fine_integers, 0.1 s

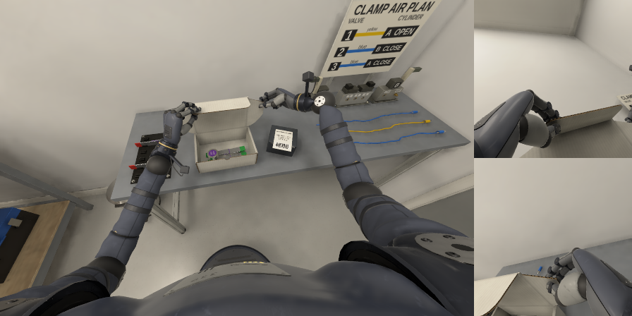R 649 -172 1045, 8 88 -47, 100 -9 0, 0, tips 14 43 122, 24 54 123, 3 56 124, -10 43 56, -22 42 51. L 583 75 1089, 76 -64 -8, -11 -1 -99, 0, tips 16 -42 123, 25 -53 126, 5 -53 125, -10 -43 56, -22 -42 50. Camera 121 -9 1435, 58 -7 -81, -12 -99 0
64904,-17222,104482,-16434,-14975,-9897,0,1446,4288,12170,2398,5403,12344,350,5565,12363,-1011,4305,5572,-2199,4192,5095,58253,7483,108868,-9044,17664,-16983,0,1641,-4167,12276,2471,-5320,12583,497,-5348,12530,-995,-4288,5566,-2174,-4194,5049

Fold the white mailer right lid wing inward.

64995,-17296,104449,-16447,-14969,-9870,0,2034,7088,10670,1996,3992,11741,512,3975,11416,-1020,4324,5530,-2161,4196,5111,58682,7528,106927,-7480,16777,-17028,26,1692,-7025,10726,1789,-3098,11506,498,-3524,11523,-1008,-4314,5551,-2134,-4195,5044
